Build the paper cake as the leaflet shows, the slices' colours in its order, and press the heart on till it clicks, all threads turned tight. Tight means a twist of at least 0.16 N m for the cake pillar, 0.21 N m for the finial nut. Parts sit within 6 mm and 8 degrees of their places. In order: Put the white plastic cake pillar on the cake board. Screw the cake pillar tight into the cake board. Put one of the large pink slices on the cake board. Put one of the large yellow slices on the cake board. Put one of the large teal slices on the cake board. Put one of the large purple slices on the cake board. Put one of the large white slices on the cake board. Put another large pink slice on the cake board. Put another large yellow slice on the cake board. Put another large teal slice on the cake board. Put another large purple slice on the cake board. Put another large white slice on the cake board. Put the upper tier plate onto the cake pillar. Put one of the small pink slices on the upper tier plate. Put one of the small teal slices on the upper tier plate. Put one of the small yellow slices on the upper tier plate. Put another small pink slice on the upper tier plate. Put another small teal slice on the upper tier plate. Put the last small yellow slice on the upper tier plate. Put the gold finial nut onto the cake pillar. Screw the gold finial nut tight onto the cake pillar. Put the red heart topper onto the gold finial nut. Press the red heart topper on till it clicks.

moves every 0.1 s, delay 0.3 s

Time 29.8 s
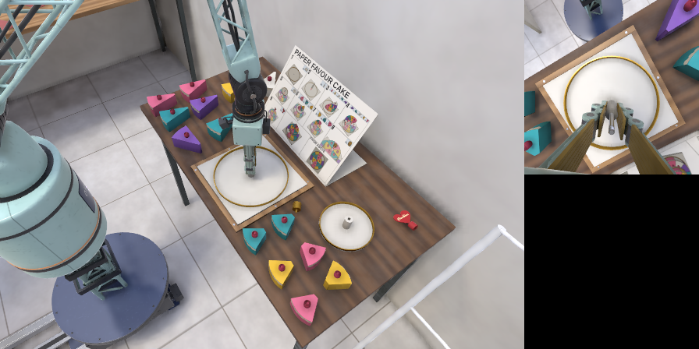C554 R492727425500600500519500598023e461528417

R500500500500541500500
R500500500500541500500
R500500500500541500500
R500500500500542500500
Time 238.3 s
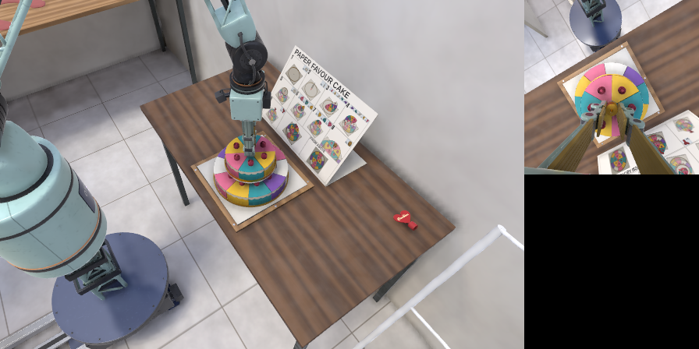C554 R492702425500600500519500598026e444510412

R500501500500542500500
R500501500500542500500
R500501500500541499500
R500500500500541499500
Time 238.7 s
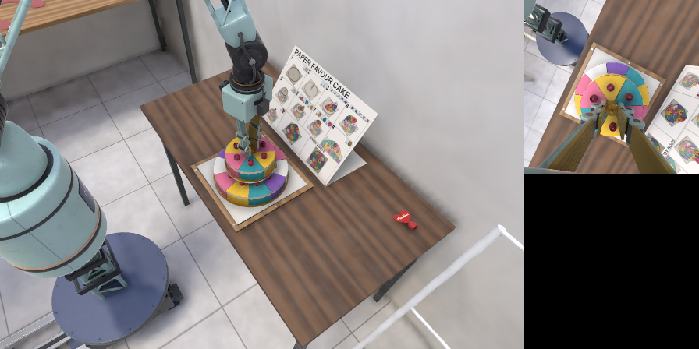C554 R492702425500600500572500569026e445510412

R500500500500541500500
R500500500501542500500
R500500500501542500500
R500500500500541500500
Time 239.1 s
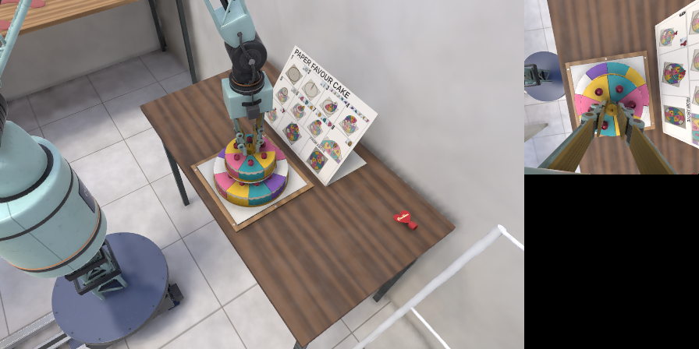C554 R491702425500600499599500515026e445510412

R500500500500541500500
R500500500500542500500
R500500500500542500500
R501500500500541500500
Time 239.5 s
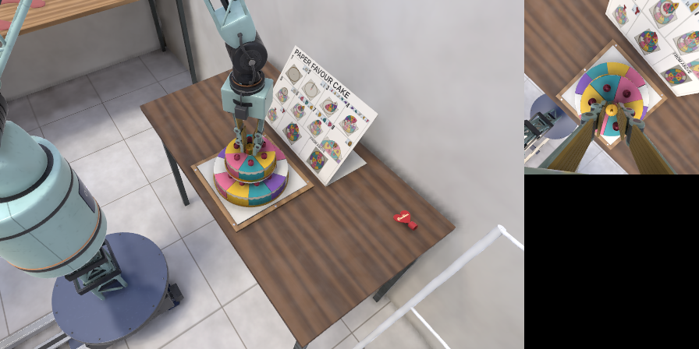C554 R491702425500600500589500455026e445510411

R501500500500541499500
R501500500500541499500
R501500500500541500500
R501500500500541500500
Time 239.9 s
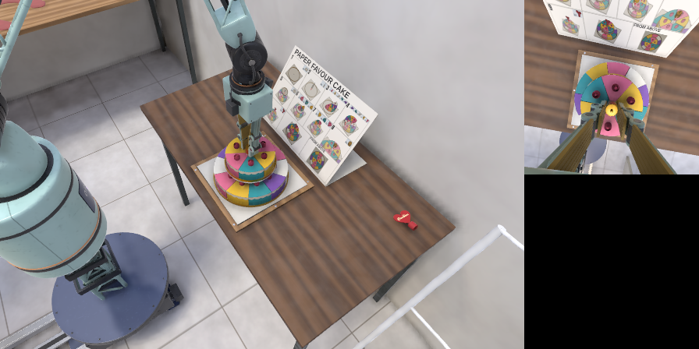C554 R491702425500600500546500411026e445510411

R501500500500541500500
R501500500500541500500
R501500500500542500500
R501500500500542500500
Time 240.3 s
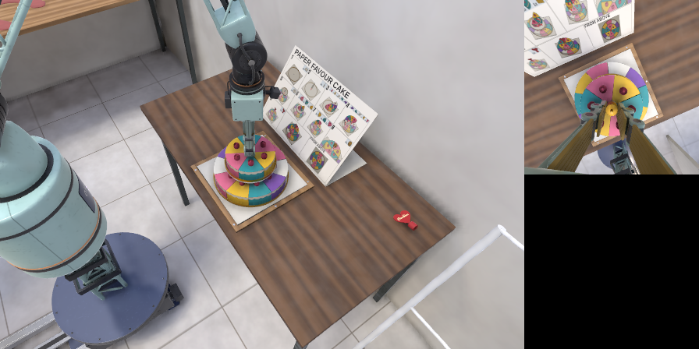C554 R491702425500600500487500401026e445510411

R501500500500541499500
R501500499500541499500
R501500499500541500500
R501500499500541500500
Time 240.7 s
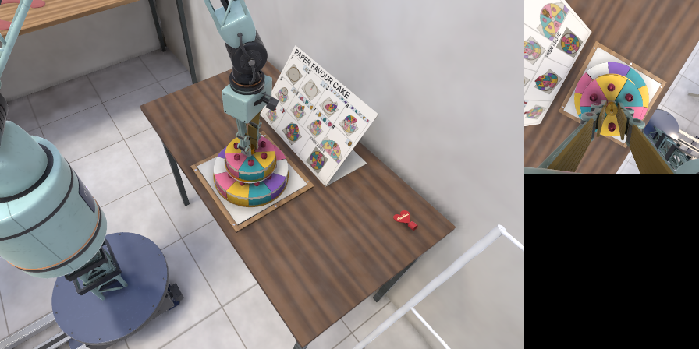C554 R491702426500600500432500427026e445510412

R500500499500541500500
R500500500500541500500
R500500500500542500500
R500500500500542500500
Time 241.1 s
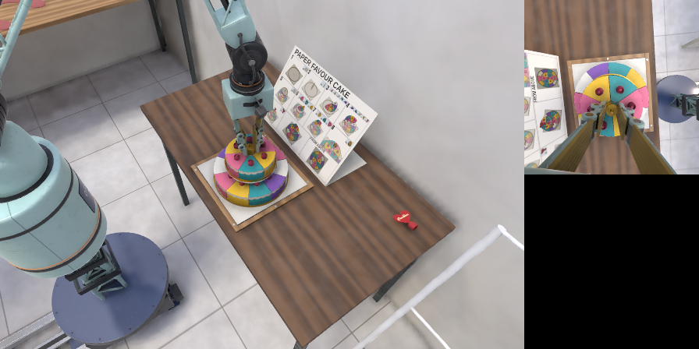C554 R491702425500600500402500480026e445510411

R500500499500541500500
R500500499500541500500
R500500500500541500500
R500500500500539500500
